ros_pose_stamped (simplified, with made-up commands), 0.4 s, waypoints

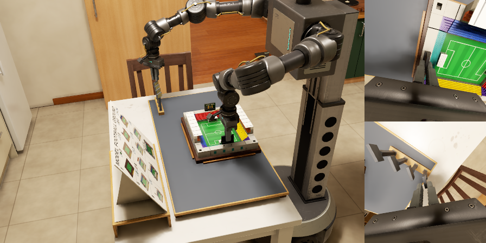R 677 -362 182, 0 0 -100, 71 -70 0, 12. L 436 204 134, 0 0 -100, 1 -100 0, 6. Base. Camera 816 1438 1090, -12 -82 -56, -98 19 -6
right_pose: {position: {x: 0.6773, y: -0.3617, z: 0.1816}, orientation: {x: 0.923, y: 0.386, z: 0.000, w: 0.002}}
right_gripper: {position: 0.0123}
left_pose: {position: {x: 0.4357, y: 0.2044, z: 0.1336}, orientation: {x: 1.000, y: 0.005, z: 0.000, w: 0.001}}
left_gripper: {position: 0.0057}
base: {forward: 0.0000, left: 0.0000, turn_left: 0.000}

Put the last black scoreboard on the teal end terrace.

right_pose: {position: {x: 0.6773, y: -0.3619, z: 0.1815}, orientation: {x: 0.923, y: 0.386, z: 0.000, w: 0.002}}
left_pose: {position: {x: 0.4354, y: 0.2034, z: 0.1305}, orientation: {x: 1.000, y: 0.005, z: 0.000, w: 0.001}}
left_gripper: {position: 0.0000}
